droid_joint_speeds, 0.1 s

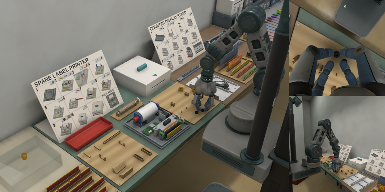R joints 92 -102 19 135 0 25 -64, 326 -121 32, 0 0 -100, 28 96 0, 29, tips 0 -24 158, 23 0 157, 0 24 157, -24 0 157. Torso joints 577. Base. Camera -374 1217 1130, 51 -64 -58, -77 -64 2

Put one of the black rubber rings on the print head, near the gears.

[0.01, 0.01, 0.06, 0.02, 0.00, -0.09, -0.01, 0.82, 0.000, 0.000, 0.000, 0.000, 0.000, 0.000, 0.000, 0.000, 0.000, 0.000, 0.000, 0.000, 0.000, 0.000, 0.000, 0.00]
